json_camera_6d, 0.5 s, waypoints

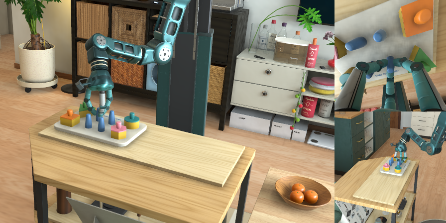R -245 2 1509, -7 92 38, -33 -38 86, 13, tips 0 -15 151, 14 8 152, -12 7 151. Base. Camera 647, 7 -92 -38
{"arm": {"position": [-0.245, 0.002, 1.509], "rotation": [-0.941, 0.061, -0.334, -0.332, -0.378, 0.864], "gripper": 0.013, "thumb": [0.000, -0.015, 0.151], "index": [0.014, 0.008, 0.152], "middle": [-0.012, 0.007, 0.151]}, "base": [0.000, 0.000, 0.000]}

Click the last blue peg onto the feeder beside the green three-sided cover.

{"arm": {"position": [-0.245, 0.000, 1.508], "rotation": [-0.941, 0.060, -0.334, -0.332, -0.377, 0.865], "gripper": 0.023, "thumb": [0.000, -0.021, 0.151], "index": [0.019, 0.011, 0.152], "middle": [-0.018, 0.010, 0.151]}, "base": [0.000, 0.000, 0.000]}
